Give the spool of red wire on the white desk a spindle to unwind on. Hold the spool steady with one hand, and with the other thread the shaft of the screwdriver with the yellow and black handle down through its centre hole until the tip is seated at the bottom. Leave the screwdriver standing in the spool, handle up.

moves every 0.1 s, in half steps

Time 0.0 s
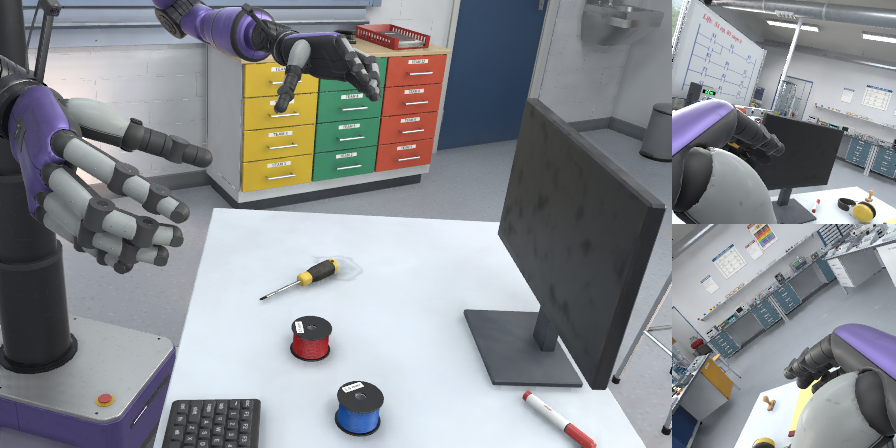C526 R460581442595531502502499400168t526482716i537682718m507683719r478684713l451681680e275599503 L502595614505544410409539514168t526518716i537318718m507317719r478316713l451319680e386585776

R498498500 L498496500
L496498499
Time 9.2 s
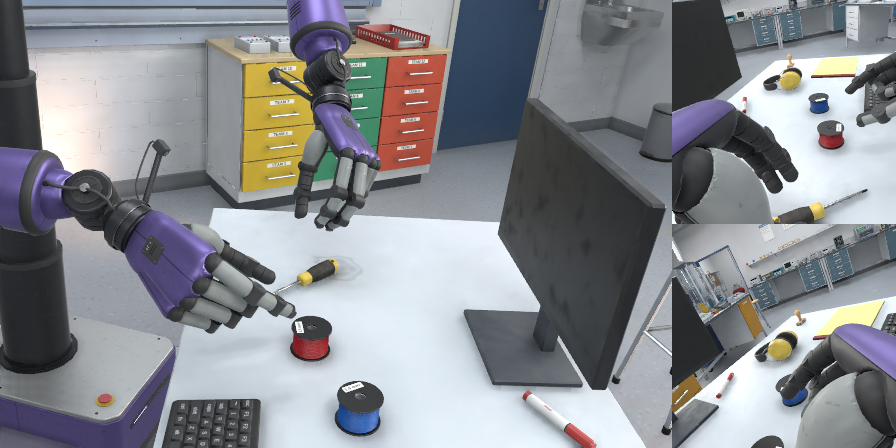C526 R487649489583550523533489406067t526518718i527645720m511576630r482570616l463568604e291606517 L504648565474590464436512576056t527460717i541377719m511377719r483430616l463431604e464510708

R502530498 L543550474516486484500
L531536479512488486500
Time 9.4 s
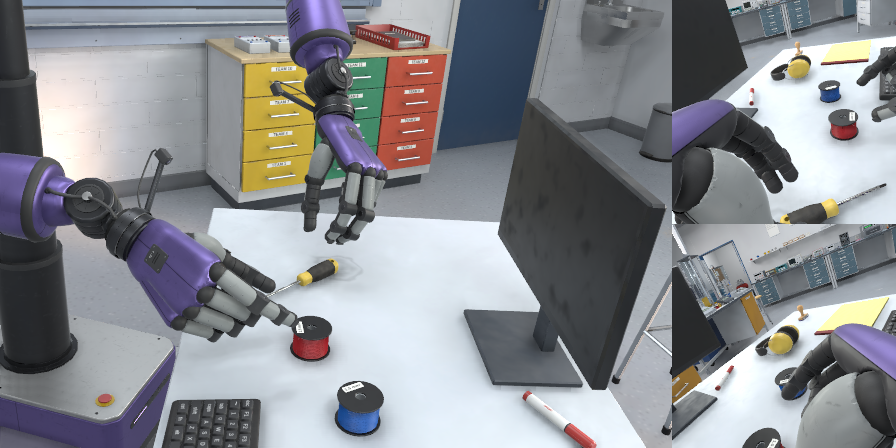C526 R487652489582552524535489407067t526518718i527645720m511576630r482570616l462568604e292605515 L509653563478592468433510574056t527460717i541377719m511377719r483430616l463431604e463511699

L515518490
L504502497
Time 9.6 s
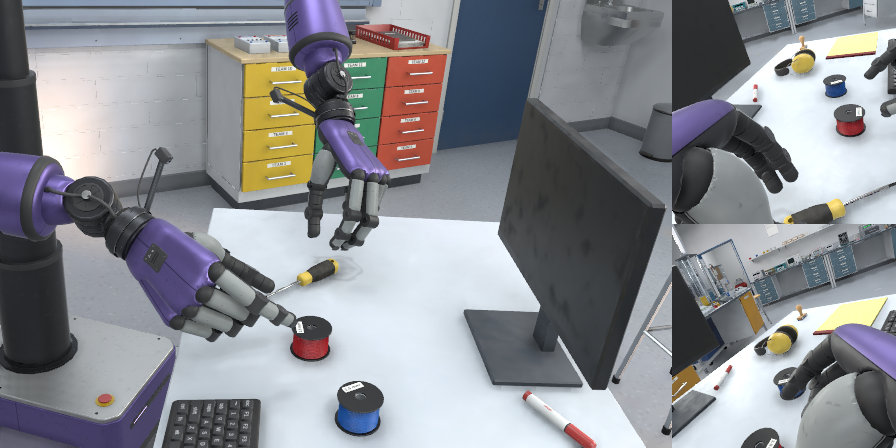C526 R487652489582552524534489407067t526518718i527645720m511576630r482570616l462568604e292605514 L510655561481593469433510573056t527460717i541377719m511378719r483430616l463431604e462512695

R498496500500500502500
hold
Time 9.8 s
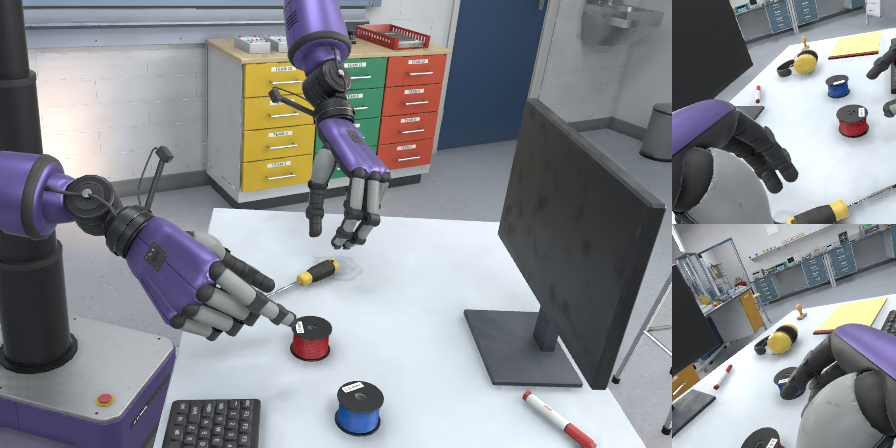C526 R487652489581553524534490407067t526518718i527645720m511576630r482570616l462568604e292605513 L511654562482594469432511573056t527460717i541377719m511378719r483430616l463431604e462513696

hold
hold
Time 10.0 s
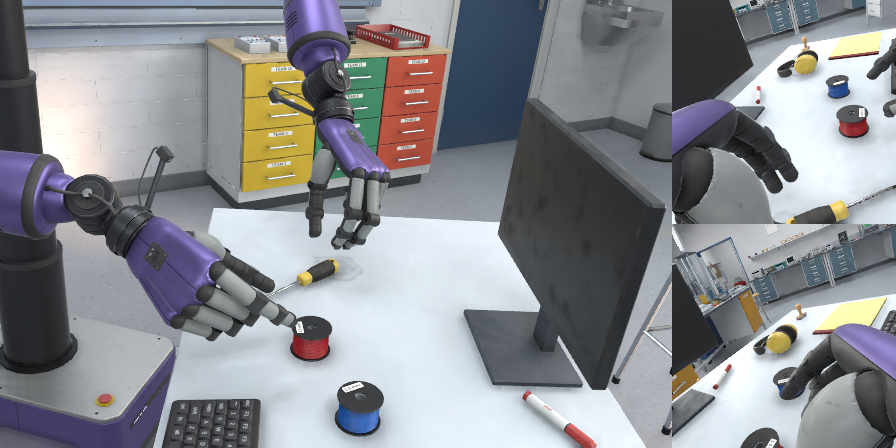C526 R487652489581553524534490407067t526518718i527645720m511576630r482570616l462568604e292605513 L511654561482593469432511573056t527460717i541377719m511378719r483430616l463431604e462513696

hold
L495502507
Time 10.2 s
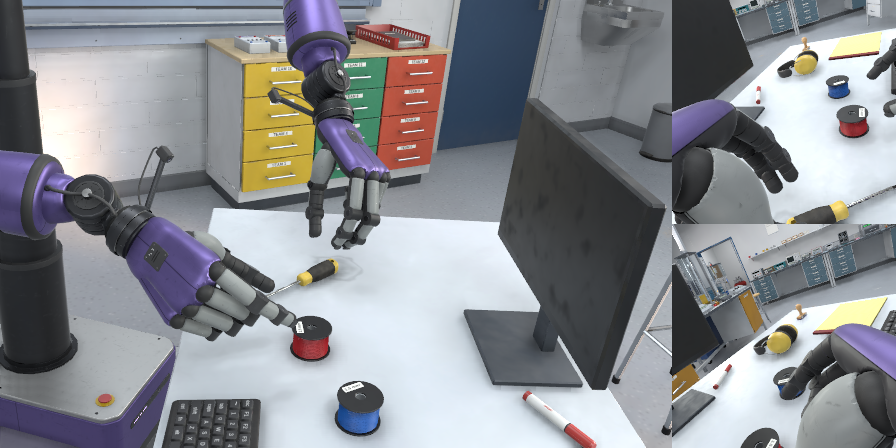C526 R487652489581553524534490407067t526518718i527645720m511576630r482570616l462568604e292605513 L511654561483593469432511573056t527460717i541377719m511378719r483430616l463431604e462513696

R496498501 L493504507
hold
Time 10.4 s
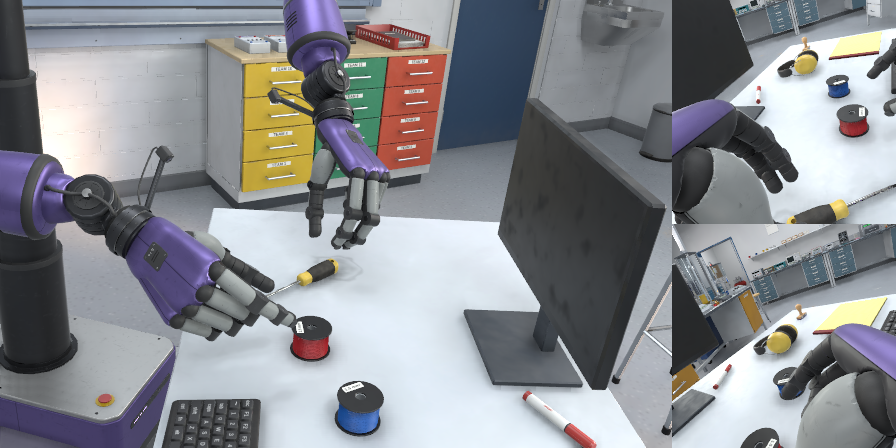C526 R487652489581553524534490407067t526518718i527645720m511576630r482570616l462568604e292605513 L511655562483593469432511573056t527460717i541377719m511378719r483430616l463431604e462514697

L495502505
R498498502
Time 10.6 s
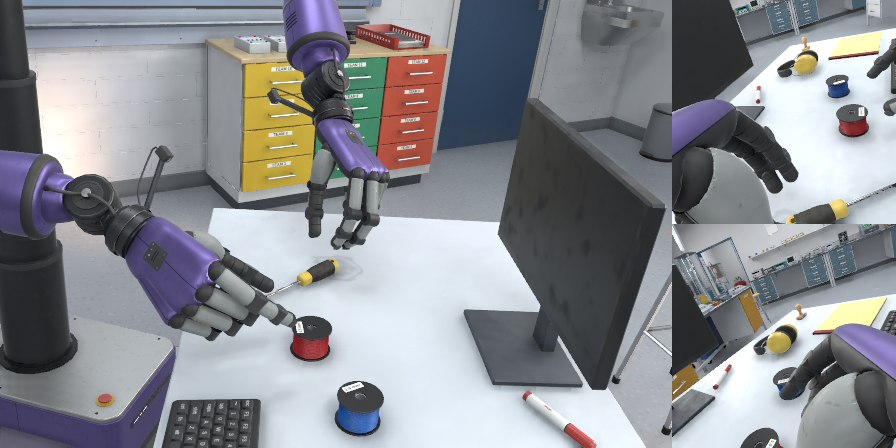C526 R487652489581553524534490407067t526518718i527645720m511576630r482570616l462568604e292605513 L511655562483593469432511573056t527460717i541377719m511378719r483430616l463431604e462514697

hold
R508506501t500505500i500496500 L492512499500498500500t500496500i500503500m500504500
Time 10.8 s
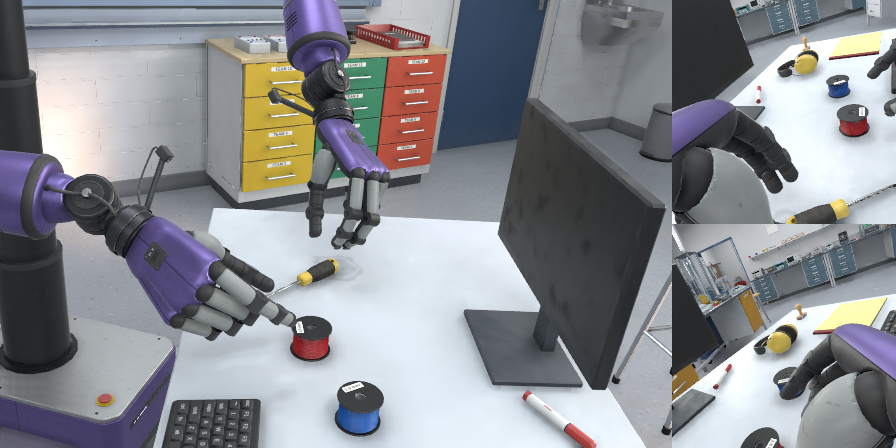C526 R487652489581553524534490407067t526518718i527645720m511576630r482570616l462568604e292605513 L511655562483593469432512572056t527460717i541377719m511378719r483430616l463431604e462514697

R527522502 L486532490500496500500
R543538504t500505500i500496500 L482552484500496500500t500496500i500503500m500504500
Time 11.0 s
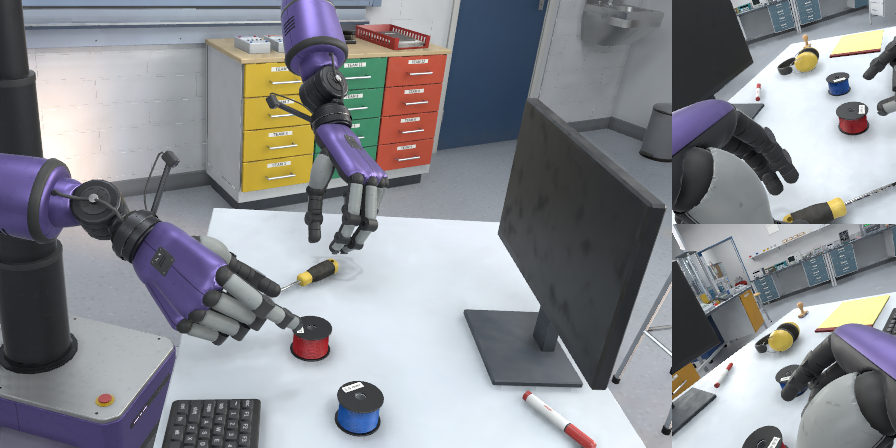C526 R491655490581553525535490407061t526522718i527642720m511576630r482570616l462568604e295605514 L510659560482593469431511572049t527456717i541380719m511381719r483430616l463431604e461517696

R547546507t500504500i500495500e585506531 L481558482t500497500i500503500m500502500
R544544510t500504500e586506536 L482550486t500497500i500501500r500500499l500500499
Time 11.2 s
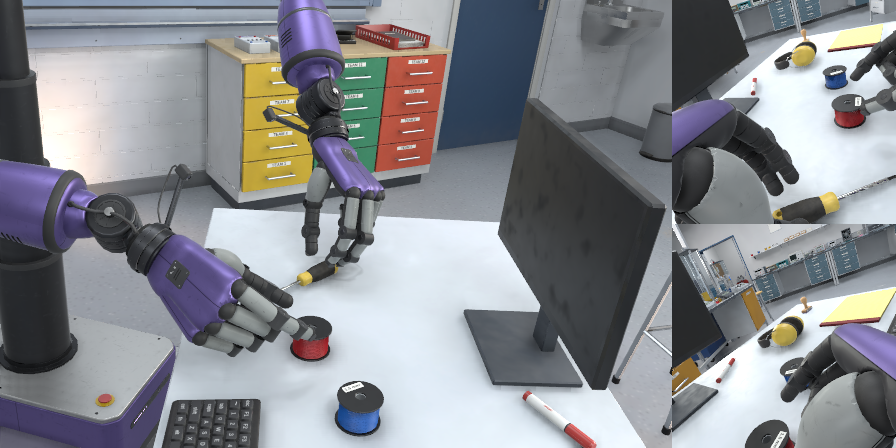C526 R496660490581552525535490407058t527524718i527639720m511576630r482570616l462568604e302606517 L509665558482593469431511572046t527455717i541382719m511382719r483430616l463431604e459522692

R536538513t500499500i500500499e580504541 L478540489500498498500t499500500r499500500l500501500
R529532516t500504499i500495499m500500498r500500498l501500499e572502540 L481532493t500497499i500501500m500502500r500500499l500500499
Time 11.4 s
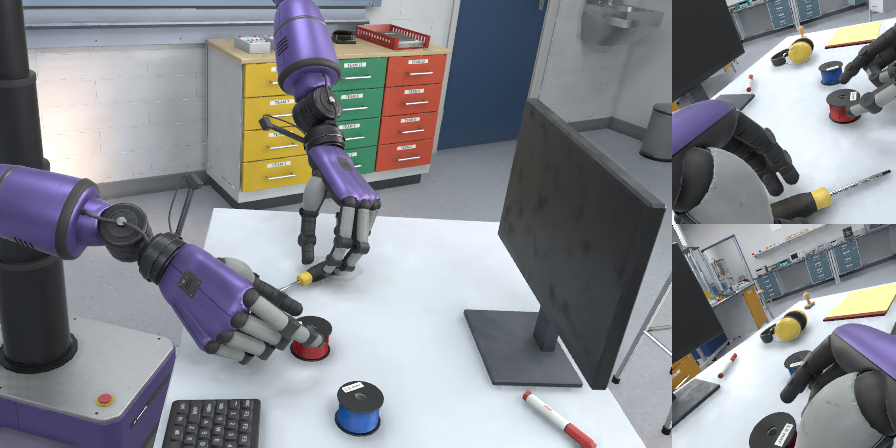C526 R500664492581552525536490407057t527524718i527639719m511576630r482570616l462568604e307607521 L507669557482593469431511571046t527454717i541382719m511383719r482430615l463432604e457526690

R522524513t500502500i500499500m501500500r500501500l501500500e566500537 L487526496t500490498i499505499m500505499r500499495l501499496
R515518508t500504500i500496500m500500499r500500499l501500499e554498527 L488518500t500500501i500499500m500499500r500499500l501500500
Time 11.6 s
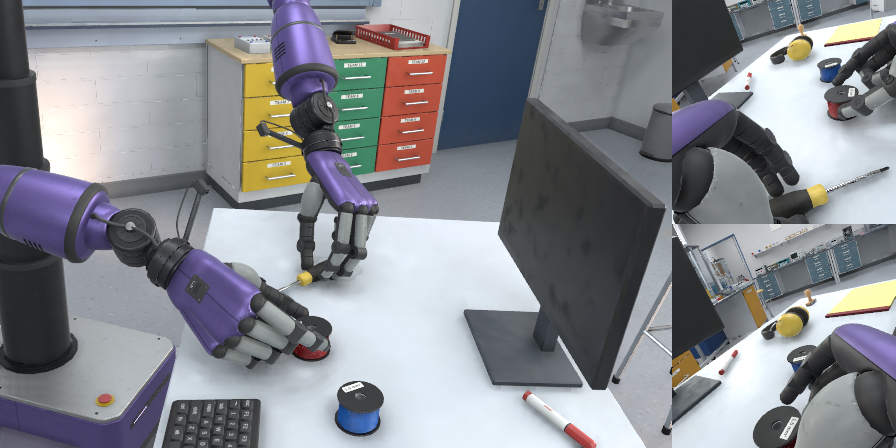C526 R503667493581552525535490407053t527527717i527636719m511576629r483570615l463568604e311607525 L506672556483594469431511571037t527448716i541384718m511386718r483430613l463431602e456529689

Rt499500500i500501500m500500501r500500501l500500501 L490508501t500496500i500501500m500501500r500499499l501500499
Lt499506502i501499501m500497501r500500503l500501503
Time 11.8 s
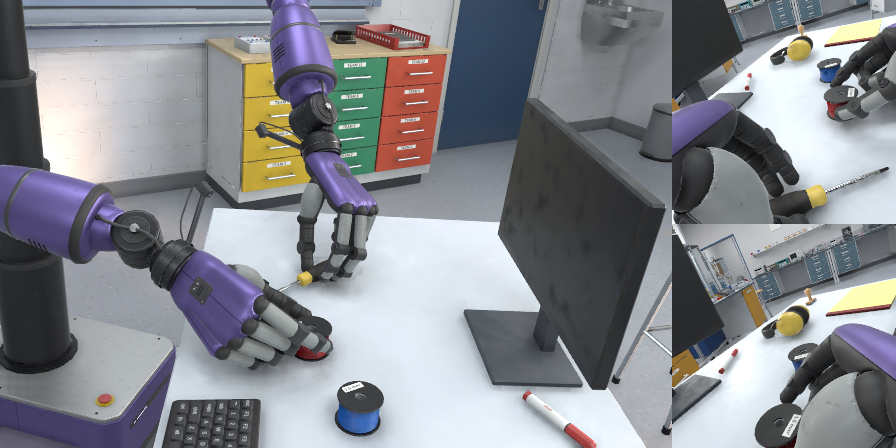C526 R504668493582552525535490407052t526527717i527636719m511576630r483570615l463568604e313607527 L506672556483594469431511571039t527449717i541383719m511384719r483429614l463431603e455530689

Rt500499500 Lt499505501
Lt499507501
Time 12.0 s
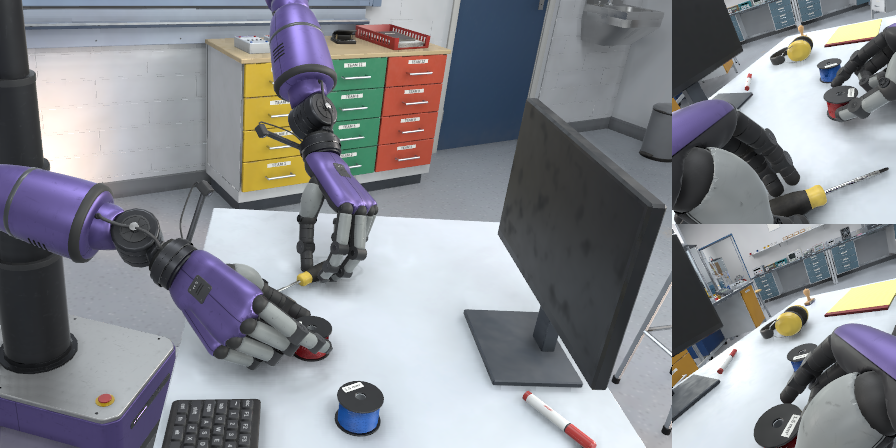C526 R503668493581553524534490407053t526527717i527637719m511576630r483570616l462568605e313607527 L506671555483594469431511571041t527450717i542383719m511383719r483430615l463432604e455530689

hold
Rt500504500i500497500 Lt499500501i500503500m500503500
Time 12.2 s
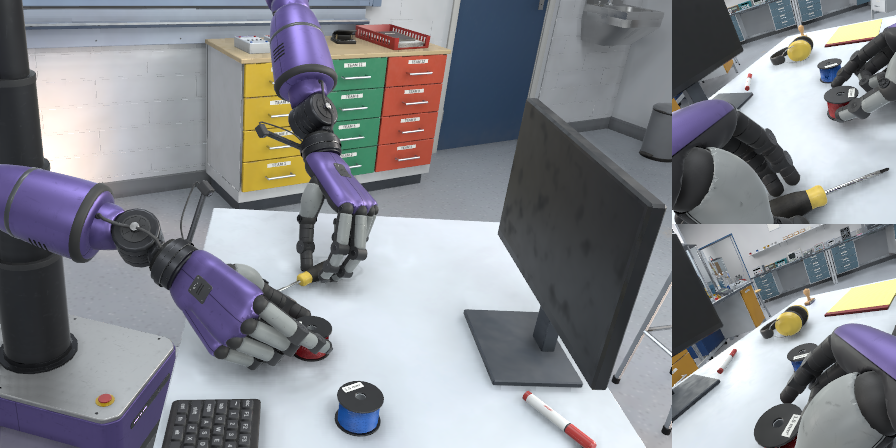C526 R503668493581553524534490407053t526527718i527637719m511576630r483570616l462568605e313607527 L506671555483594469430511571042t527452717i542383719m511383719r483430615l463432604e455530689

R498502500t500512500i500489500 Lt500497500i500505500m500505500
R498506500t500512500i500489500 Lt500496500i500505500
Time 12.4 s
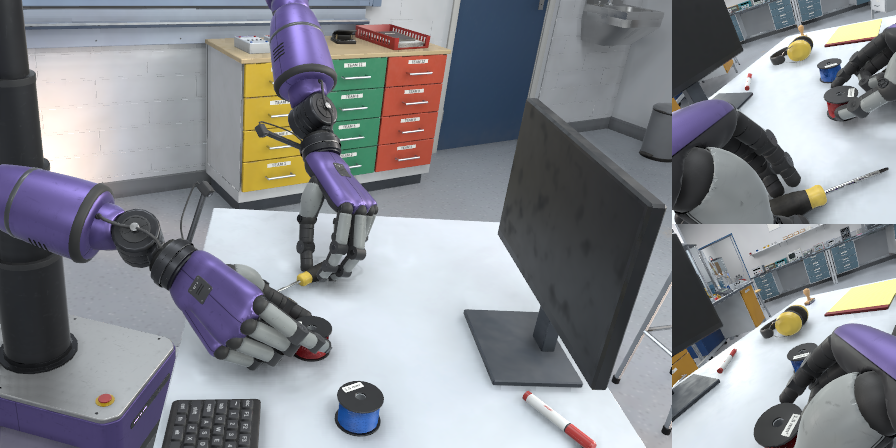C526 R503668493581553524534490407043t526534718i527630719m511576630r483570616l462568605e313607527 L506671556483594469430511571037t527450718i542387719m511386719r483430615l463432604e455530689

R498506500t500511500i500489500 Lt500495500i500505500m500505500
Rt500498500i500501500l501500500 Li500505500m500505500
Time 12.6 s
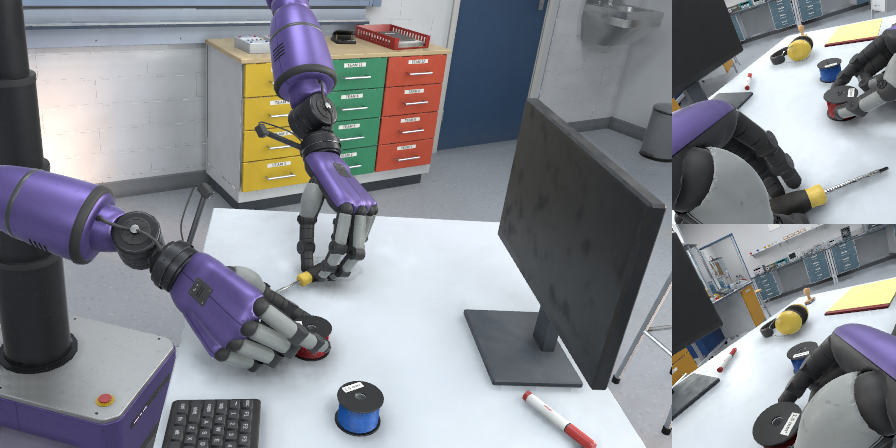C526 R503669493581553524534490407037t527538718i527626719m511576630r483570616l462568605e313607528 L506671556483594469430511571032t527448718i542390719m511389719r483430615l463432604e455530689

Rt500505499i500493499m500500498r500500497l501500498 Lt499496500i500505500
Rt501515497i502483497m500499494r500500495l501501495 Lt499500500i500505500m500505500
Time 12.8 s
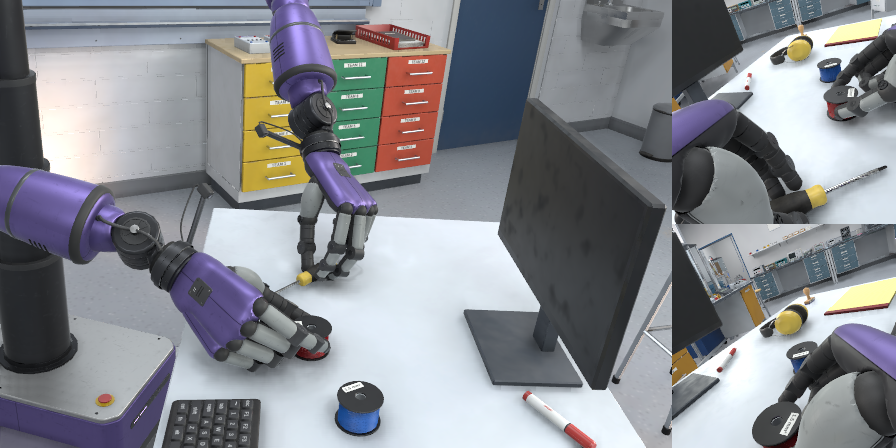C526 R503669493581553524534490407036t527538717i527626719m511576629r483570614l463568603e313607528 L506671556483594469430511571028t527447718i542393719m511391719r483430615l463432604e455530689

Rt502524495i503475495r500500495 L493506505i500505500m500499500
Rm500500494r500500495l501501496 Li500505500
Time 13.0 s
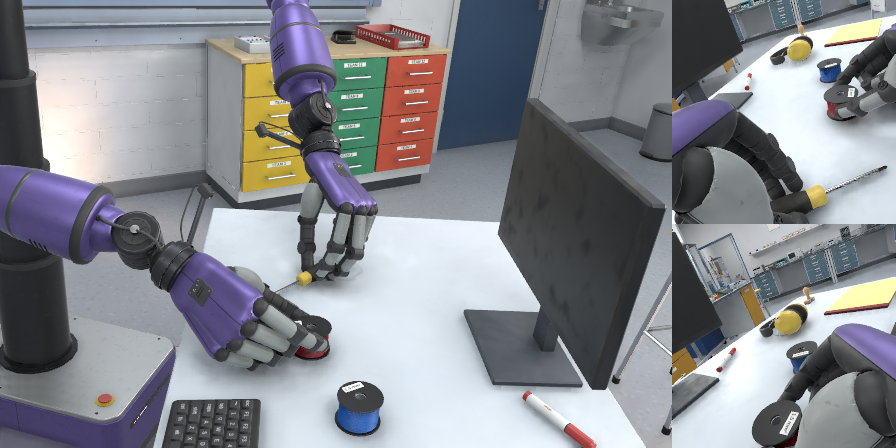C526 R503669493581553524534490407032t527540717i527623719m511575624r483570611l463569600e313607528 L506671555483594469430511571028t527447718i542396720m511391720r483430615l463432604e455530689

Rt502528494i503474494m500500494r500501495l501501496 Lt499499500i500501500m500501500
Ri502474494m500500494r500501495l501501496 Lt500490497i499504498m500506498r500500498l501500498
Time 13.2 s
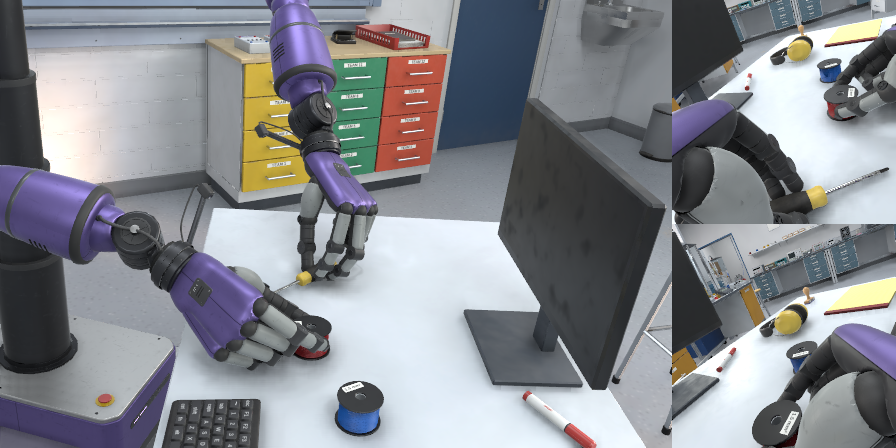C526 R503669493581553524534490407032t526541717i527623719m511576620r483571608l463570597e313607528 L506671555483594469430511571027t527447718i542396720m511391720r483430615l463432604e455530689

Rm500500495r500501495l501501496 Lt501480494i498508496m500511496r500500495l501499495
Rm500500495r500501495l500501496 Lt502472492i497513496m500513495r500500495
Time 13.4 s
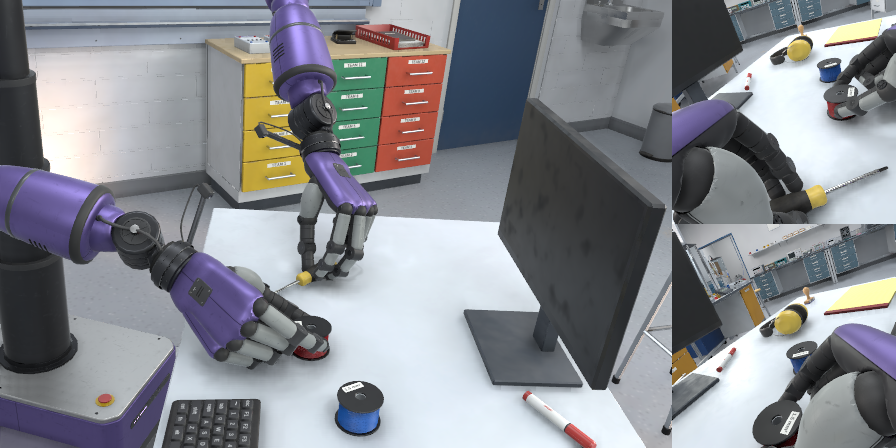C526 R503669493581553524534490407032t526541717i526623719m511576617r483571605l463571595e313607528 L506672556483594469430511571024t527445717i542397719m511392719r483430612l463431601e455530690

Rt502526494m500500495r499501495l500501496 Lt502473492r500500495l501499496
Rm500501495r499501495l500501496 Lr500500495l501499496
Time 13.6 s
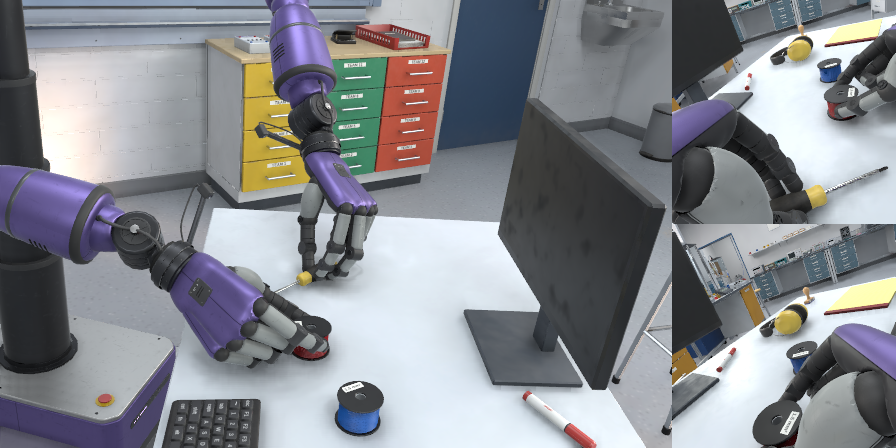C526 R503669493581553524534490407032t526541717i526623719m511576613r483571602l462572592e313607528 L506672556483594469430511571024t527445717i541397719m511392719r483430609l463431599e455531690

Li498512496m499513495r500499495l501499496
Ri504475494m500502498r500502498l500501498 Lr499499495l501499496
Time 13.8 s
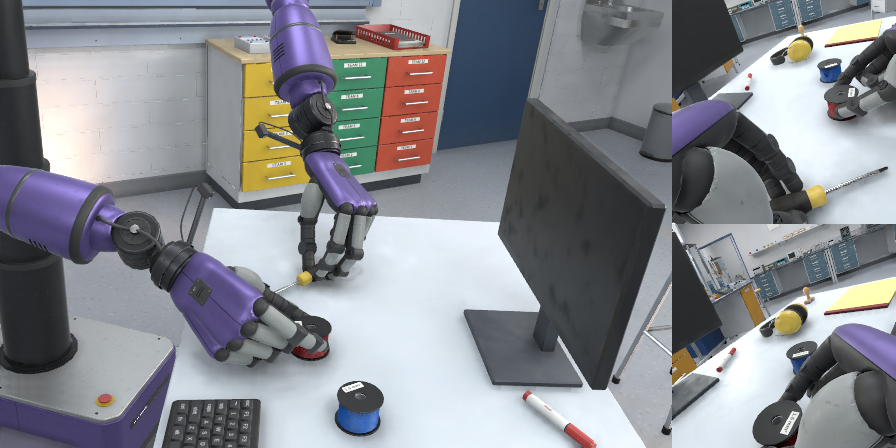C526 R503669493581553524534490407032t526541717i526623719m511577611r483572600l462572590e313607528 L506672556483593469430512571024t527445717i541397719m511393719r483429606l463430596e455531690

Rm500502498r500503498 Lr499499495l500499496
hold
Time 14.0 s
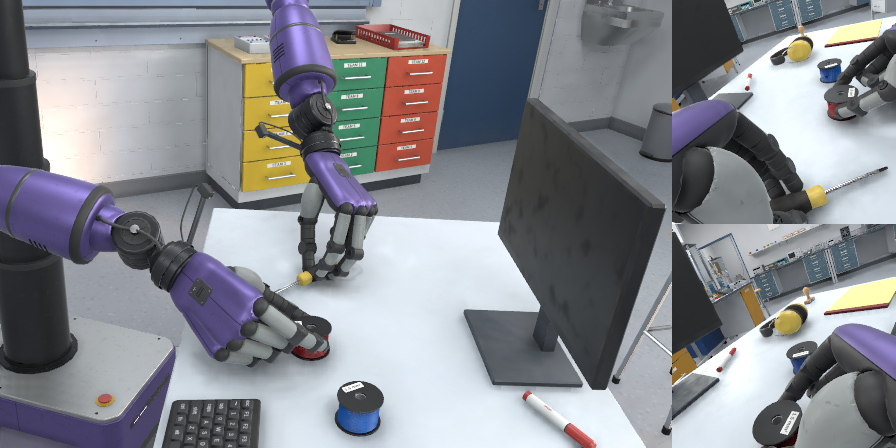C526 R503669493581553524534490407033t526541717i527623719m511578610r483574598l462573589e313607528 L506672556483593469430512571024t527445717i542397719m511393719r483429603l463429593e455531690

R498498498i503474494m500501499r499503499 Lr500499496l500499496
hold
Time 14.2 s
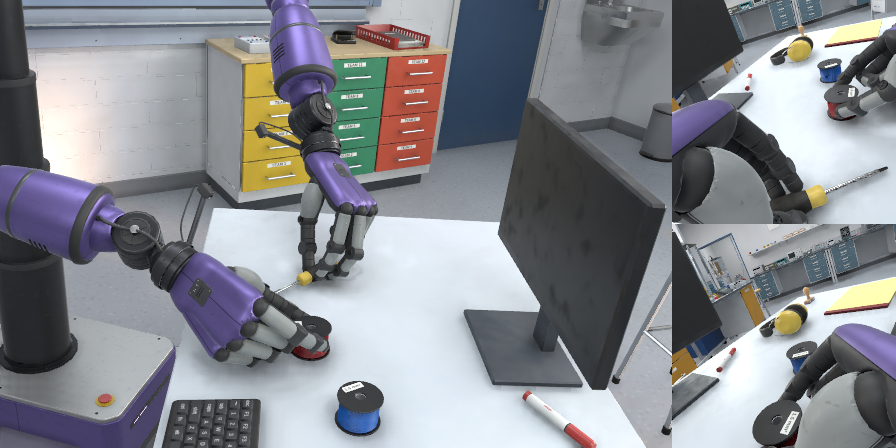C526 R503669493581553524534490407033t526541717i526623719m511579610r482575598l461573589e313607528 L506672556483593469430512571024t527445717i542397719m511393719r483429601l462428591e455531690

R498496498 Lr500498497l500499497
hold
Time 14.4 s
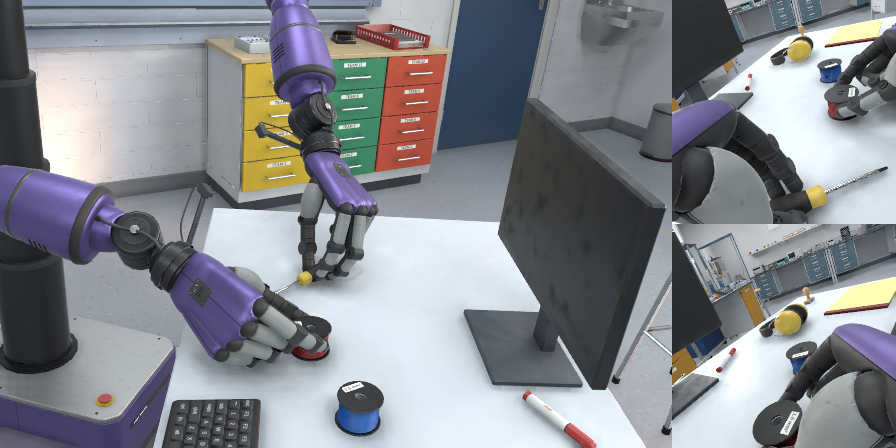C526 R503669493581553524534490407033t526541717i526623719m511579609r482575598l461573589e313607527 L506672556483593469430512571024t527445717i542397719m511393719r483428599l462428590e455531690

Lr499497498l500499499
hold
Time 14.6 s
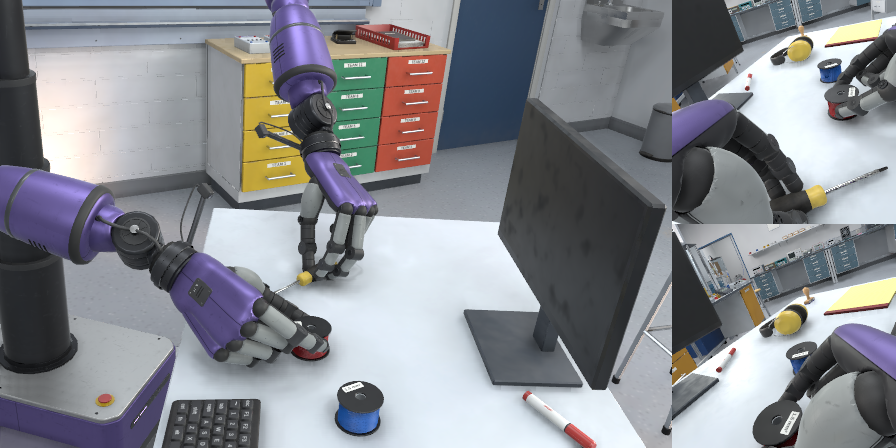C526 R503669493581553524534490407033t526541717i526623719m511579609r482575598l461573589e313607527 L506672556483593469430512571024t527445717i542397719m511393719r483426598l461427589e455531690

L494498501502502498500
L499480492501506490500
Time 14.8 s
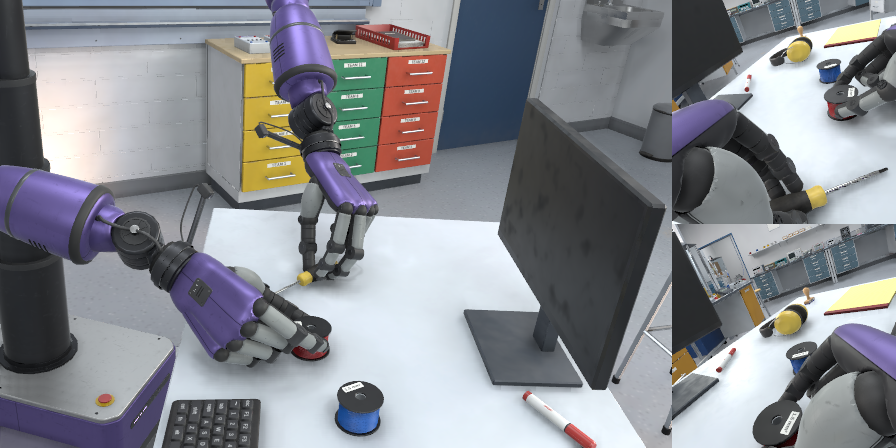C526 R503669493581553524534490407033t526541717i526623719m511579609r482575598l461573589e313607527 L507671555485594469432513572024t527445717i542397719m511393719r482426598l461427589e455531690

L503458481501512482500
L503442475503516477500t502476493i498511496m500511495r500498499
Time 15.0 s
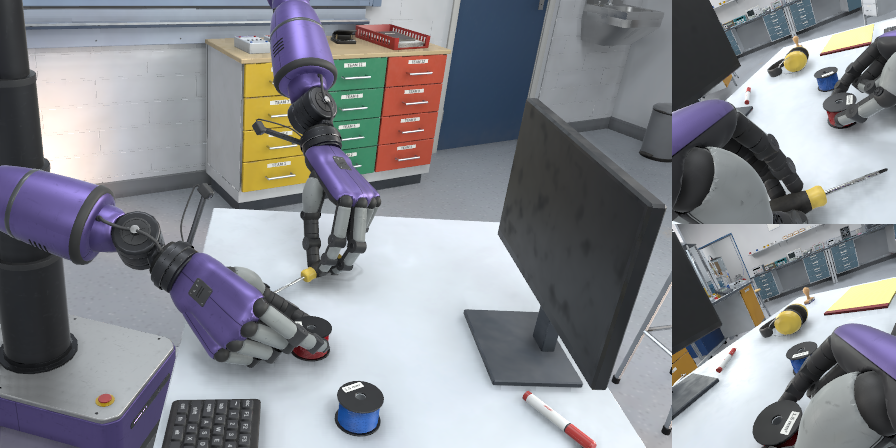C526 R503669493581553524534490407033t526541717i526623719m511579609r482575598l461573589e313607527 L509665552491595470436518575024t527445717i542397719m511393719r482426598l461427589e456530691

L504436471501518476500t502475493m500512495
L502442473501518478500t502474492i498512496
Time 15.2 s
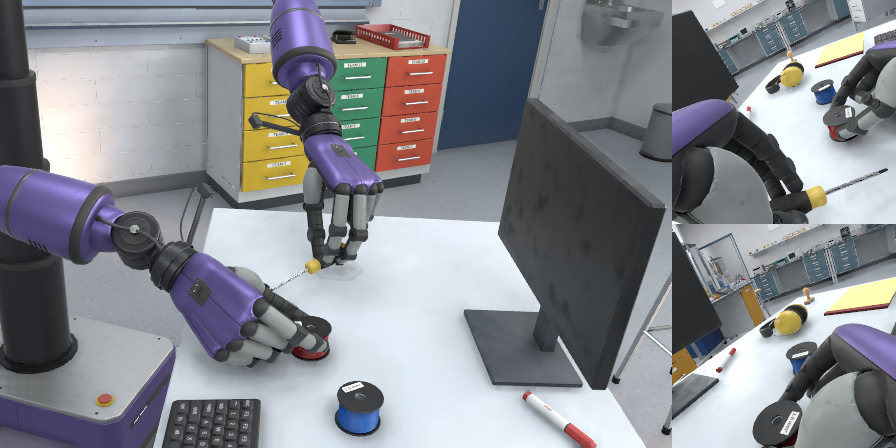C526 R503669492581553524534490407033t526541717i526623719m511579609r482575598l461573589e313607527 L510658549499596471443523579024t527445717i542397719m511393719r483424598l461427589e457527692

L499462482500514486500
L497482490499506494500r499500500
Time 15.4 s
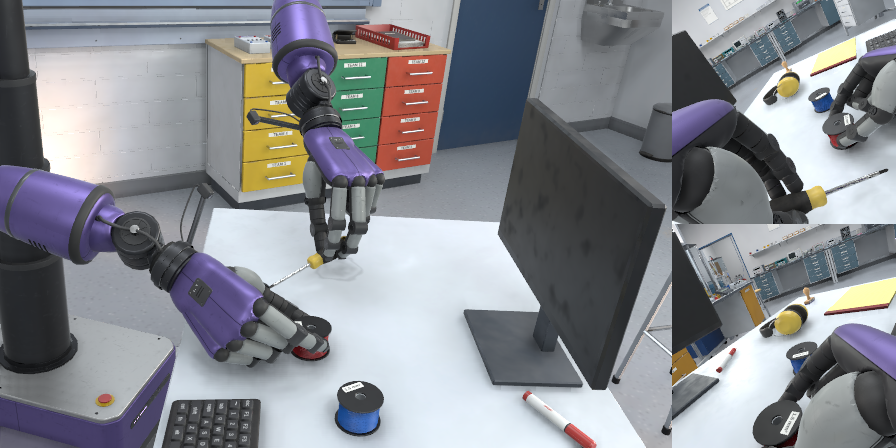C526 R503669493581553524534490407033t526541717i526623719m511579609r482575598l461573589e313607527 L511654547502596472448525582024t527445717i542397719m511393719r483424598l461427589e458524691

hold
hold
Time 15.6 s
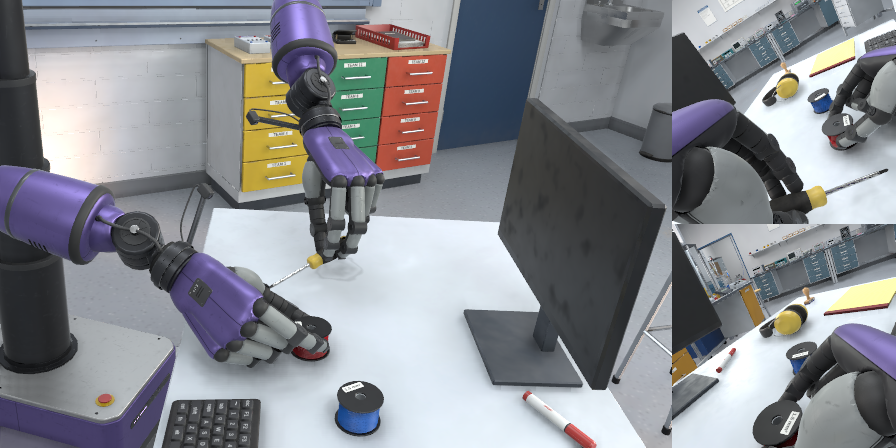C526 R503669492581553524534490407033t526541717i526623719m511579609r482575598l461573589e313607527 L511655547502596472448525582024t527445717i542397719m511393719r482425598l461427589e458524691

hold
L499474490499508492500
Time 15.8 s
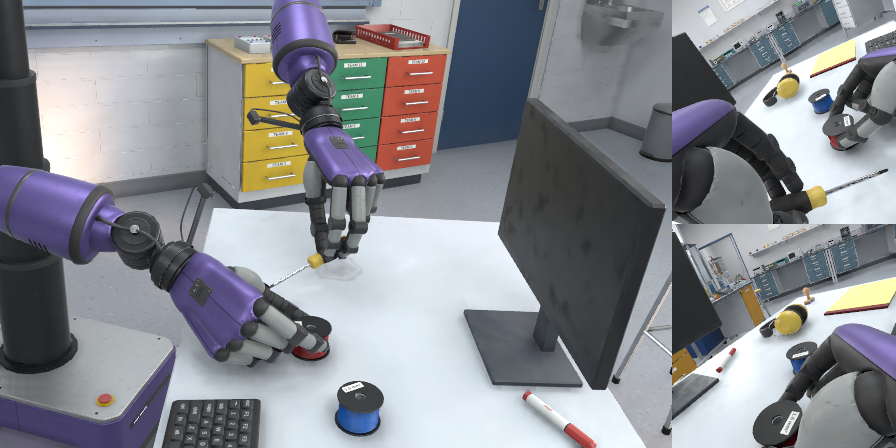C526 R503669493581553524534490407033t526541717i526623719m511579609r482575598l461573589e313607527 L511654547502596472449526582024t527445717i542397719m511393719r482425598l461427589e458525691

L500448474499516482500
L499430464502520473500
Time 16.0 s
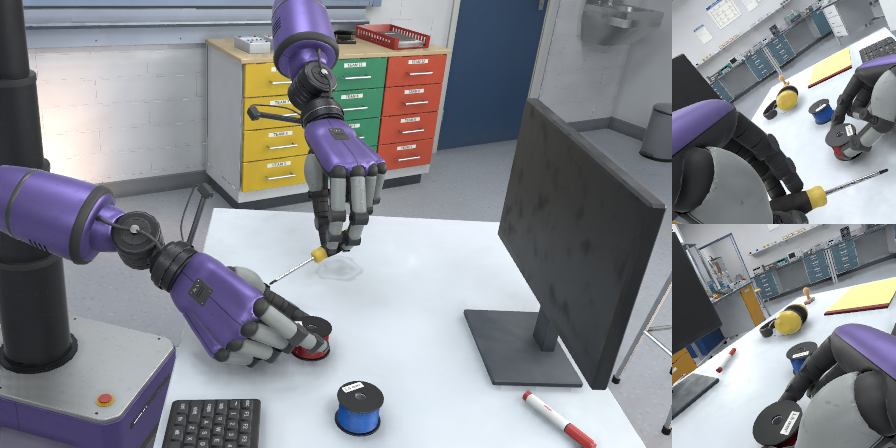C526 R503669493581553524534490407033t526541717i526623719m511579609r482575598l461573589e313607527 L513647543509595471457530585024t527445717i542397719m511393719r482425598l461427589e458523692

L494426460502522471500
L494426458502522471500
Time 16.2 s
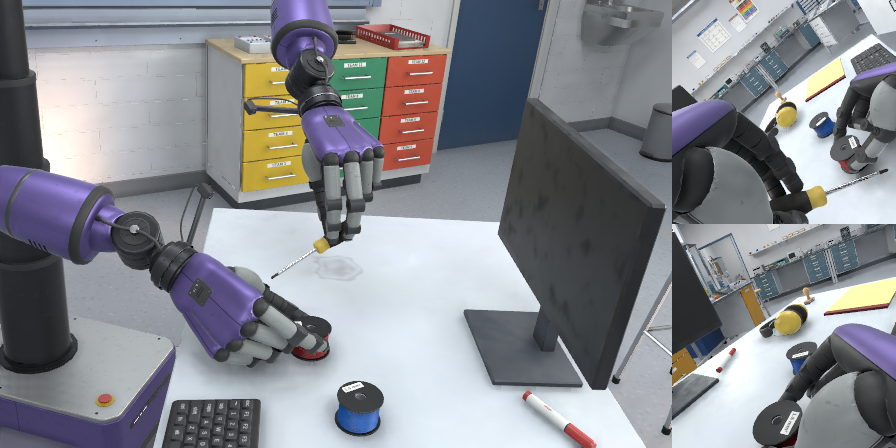C526 R503669492581553524534490407033t526541717i526623719m511579609r482575598l461573589e313607527 L513639538518594471468533589024t527445717i542397719m511393719r482425598l461427589e459519691

L496428460502522471500
L492432461500524474500
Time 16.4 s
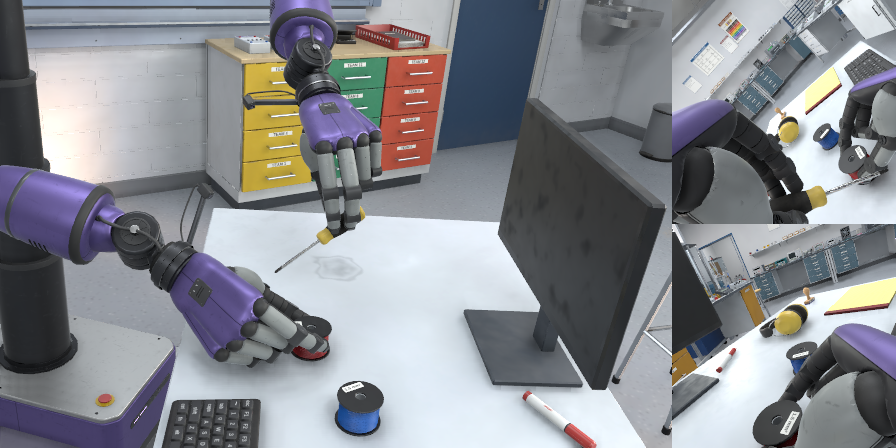C526 R503669493581553524534490407033t526541717i526623719m511579609r482575598l461573589e313607527 L513631534526592470479535591024t527445717i542397719m511393719r482425598l461427589e460515690

L490434461500524472500
L489440461500522472500
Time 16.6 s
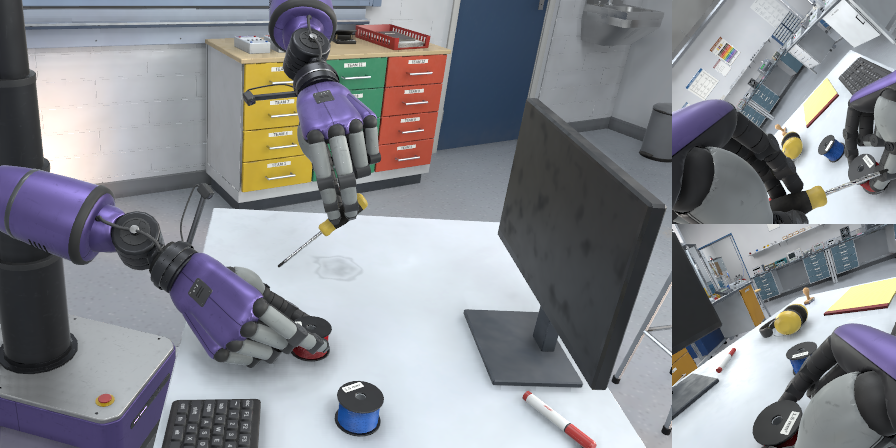C526 R503669493581553524534490407033t526541717i526623719m511579609r482575598l461573589e313607527 L513624529533589468492536593024t527445717i542397719m511393719r482425598l461427589e461512689

L488444459500522472500
L488452459500522472500
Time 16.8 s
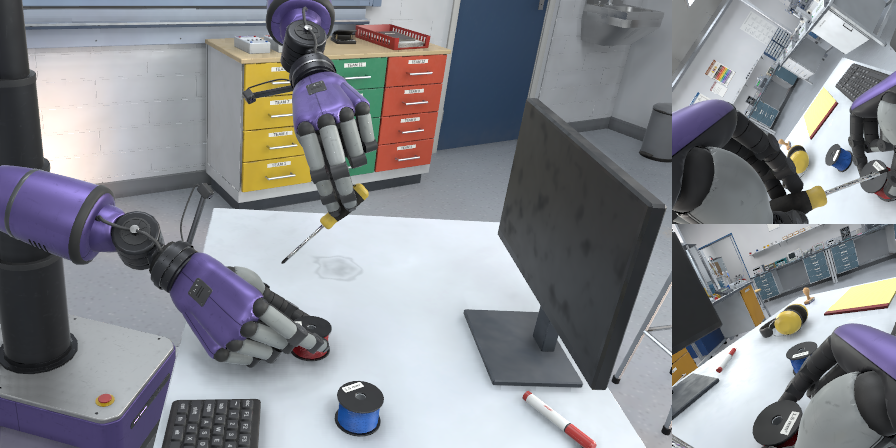C526 R503669493581553524534490407033t526541717i526623719m511579609r482575598l461573589e313607527 L513618525540585466503536593024t527445717i542397719m511393719r482425598l461427589e461510687

L484458460500522472500
L483466462500522472500t503474492m499512495
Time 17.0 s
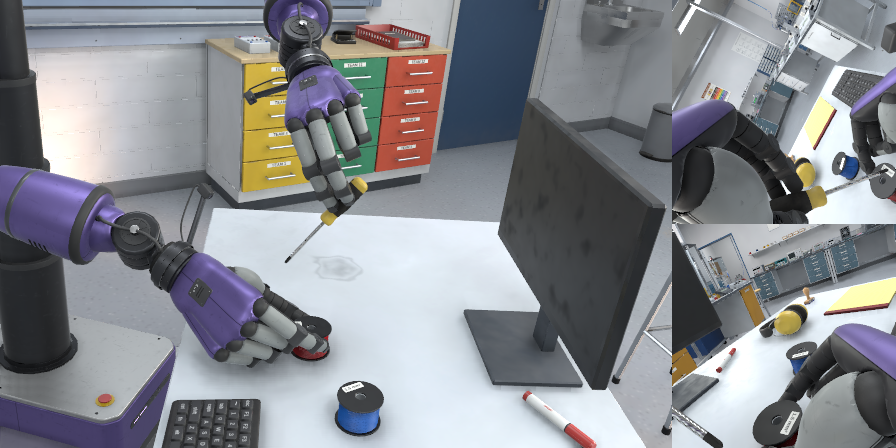C526 R503669492581553524534490407033t526541717i526623719m511579609r482575598l461573589e313607527 L512614520546581463515534593024t527445717i542397719m511393719r482425598l461427589e460510685

L483470464500522472500
L481476464500522472500
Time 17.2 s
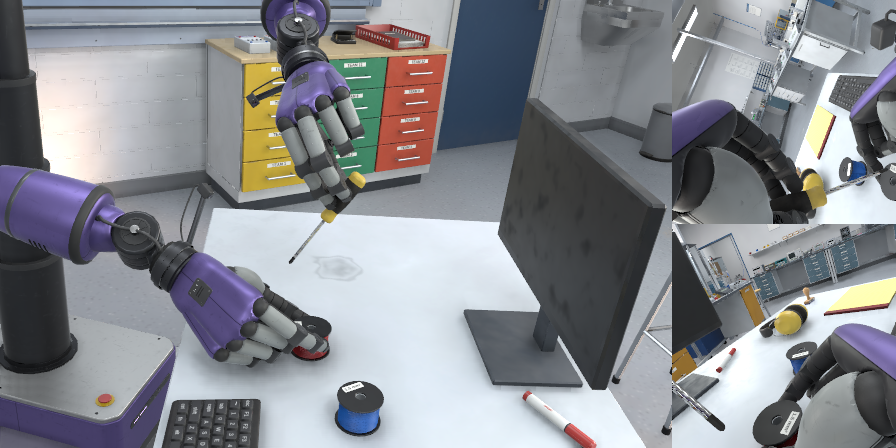C526 R503669493581553524534490407033t526541717i526623719m511579609r482575598l461573589e313607527 L510611516551576460526531592024t527445717i542397719m511393719r482425598l461427589e460510683

L479478463500522472500
L477480465500522472500
